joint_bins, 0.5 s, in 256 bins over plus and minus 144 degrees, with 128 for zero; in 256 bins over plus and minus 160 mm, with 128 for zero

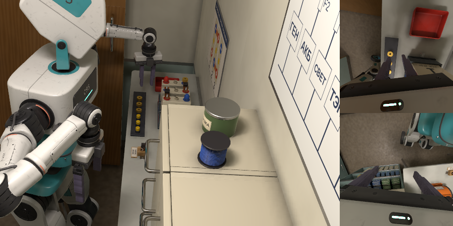R joints 113 74 -81 140 -62 104 -110, 261 -270 288, 0 0 -100, 0 100 0, 128. L joints 101 118 -105 103 83 -86 -75, 208 615 107, 0 0 -100, 87 49 0, 40. Torso joints 394. Base. Camera 626 -1148 1253, -13 80 -59, 97 22 9

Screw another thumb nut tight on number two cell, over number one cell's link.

128 128 128 128 128 128 128 255 128 132 121 131 125 135 139 79 129 128 128 128
